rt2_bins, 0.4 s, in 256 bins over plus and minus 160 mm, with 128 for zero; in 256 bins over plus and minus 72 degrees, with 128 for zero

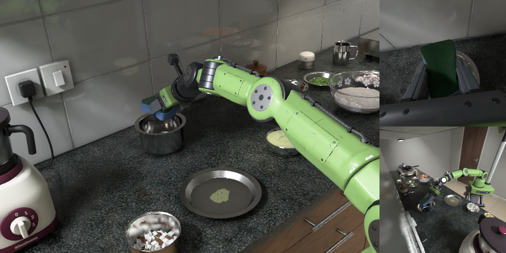R 498 -580 997, 60 -53 -60, -67 -74 -1, 47. Camera 252 458 1508, 14 -86 -48, -99 -12 -7

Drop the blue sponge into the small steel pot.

0 128 128 125 128 127 128 133
